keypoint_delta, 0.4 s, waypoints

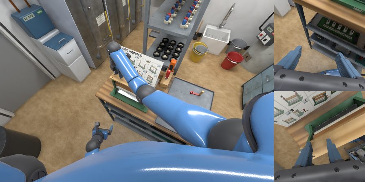R -128 641 519, 0 100 0, 66 0 -75, 40. L -239 861 202, 2 74 67, 99 8 -11, 94. Base. Camera 1748, 0 86 51, 100 0 0

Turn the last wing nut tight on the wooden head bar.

R458501490503500496497499503 L500500500 B500500500
